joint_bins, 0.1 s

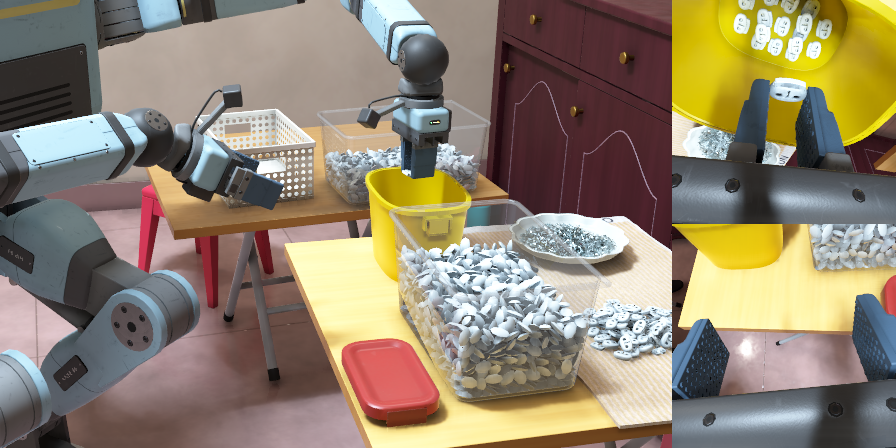R joints 85 30 -94 116 -146 38 -123, 554 43 215, 51 72 -47, 82 -57 0, 94. L joints 104 48 -113 92 100 -77 96, 645 344 169, 0 -1 -100, -82 57 -1, 23. Torso joints 27. Camera 1321 -969 671, -49 78 -38, 84 54 1

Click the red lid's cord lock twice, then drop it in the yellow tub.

128 128 128 128 128 128 128 255 128 128 127 128 128 128 128 33 128
